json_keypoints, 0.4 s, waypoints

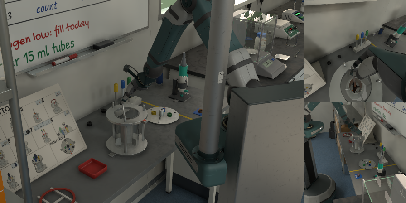R 562 265 202, 4 59 -81, 91 -36 -22, 0, tips 15 36 124, 16 55 126, 6 44 67. Base. Camera -896 620 956, 85 -28 -45, -30 -95 2
{"arm": {"points": [558.0, 193.7, 298.7, 553.3, 268.1, 204.2, 571.5, 261.0, 199.7], "thumb": [15.2, 36.2, 124.1], "index": [16.4, 55.0, 125.7], "middle": [6.4, 43.7, 66.9]}, "base": [0.0, 0.0, 0.000]}

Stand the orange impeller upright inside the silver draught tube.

{"arm": {"points": [549.8, 193.6, 316.9, 547.5, 269.1, 223.2, 566.0, 262.4, 219.5], "thumb": [16.2, 45.6, 122.0], "index": [17.2, 46.8, 123.5], "middle": [6.4, 44.4, 63.8]}, "base": [-0.2, 0.0, 0.000]}
